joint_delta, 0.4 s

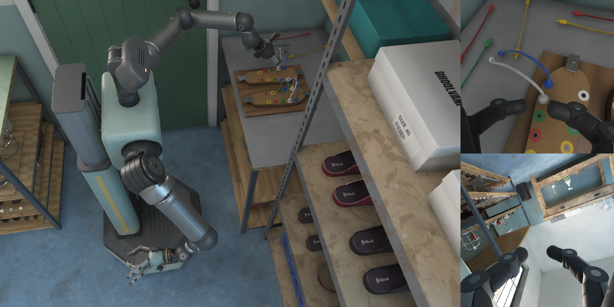R joints 37 29 -137 69 -69 41 -126, -78 -310 483, -99 9 -7, -11 -95 30, 22, tips 0 -21 145, 23 103 129, 0 19 147, -23 103 129. L joints 89 57 -75 95 -78 -36 -136, 699 402 896, 65 25 -72, 28 -96 -8, 21, tips 0 20 129, 23 -98 133, 0 -18 131, -23 -102 129. Torso joints 551. Base. Camera 199 -842 2089, 13 52 -84, 98 -18 4

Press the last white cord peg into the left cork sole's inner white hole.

R499499500497500501499500t500500500i500500500m500500500r500500500 L695442342284439835393500t500500500i500498498m500500500r500500500 B500500500
